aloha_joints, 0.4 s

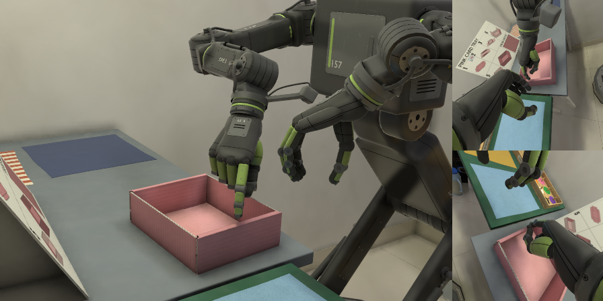R joints 79 0 -87 79 55 -66 48, 496 154 89, -5 -3 -100, 81 59 -6, 0, tips 33 78 95, 28 109 121, 5 41 64, -10 37 58, -22 37 55. L joints 76 72 -69 103 105 -65 -29, 461 293 173, 0 -1 -100, -55 84 0, 37, tips 15 -21 125, 21 -73 125, 4 -72 125, -13 -73 121, -28 -75 109. Torso joints 372. Base. Camera 981 828 438, -53 -79 -31, -84 54 3
[1.321, 1.257, -1.201, 1.798, 1.831, -1.140, -0.511, 0.38, 0.015, -0.021, 0.125, 0.021, -0.073, 0.125, 0.004, -0.072, 0.125, -0.013, -0.073, 0.121, -0.028, -0.075, 0.109, 1.379, 0.004, -1.515, 1.383, 0.955, -1.156, 0.830, 0.00, 0.033, 0.078, 0.095, 0.028, 0.109, 0.121, 0.005, 0.041, 0.064, -0.010, 0.037, 0.058, -0.022, 0.037, 0.055, 0.372, 0.000, 0.000, 0.000]

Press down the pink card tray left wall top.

[1.321, 1.257, -1.202, 1.798, 1.830, -1.140, -0.510, 0.38, 0.015, -0.020, 0.125, 0.021, -0.073, 0.125, 0.004, -0.072, 0.125, -0.012, -0.072, 0.121, -0.028, -0.074, 0.109, 1.369, -0.099, -1.524, 1.373, 0.819, -1.351, 1.201, 0.00, 0.033, 0.078, 0.095, 0.028, 0.109, 0.122, 0.005, 0.040, 0.065, -0.010, 0.038, 0.058, -0.022, 0.038, 0.055, 0.372, 0.000, 0.000, 0.000]
